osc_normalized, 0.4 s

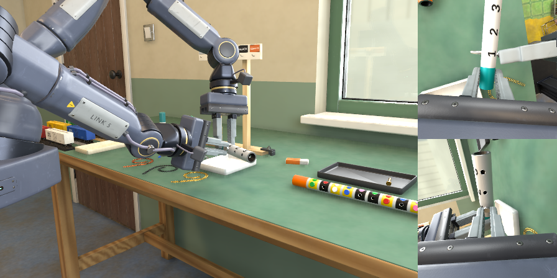R 401 472 92, 23 93 -28, -14 -25 -96, 9. L 384 514 90, 16 -24 -96, -48 -86 14, 24. Camera 846 -232 292, -55 81 -21, 83 56 -2

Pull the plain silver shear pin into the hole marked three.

[-0.094, -0.160, 0.061, 0.000, 0.000, 0.000, 1.00, 0.000, 0.000, 0.000, 0.000, 0.000, 0.000, 1.00]
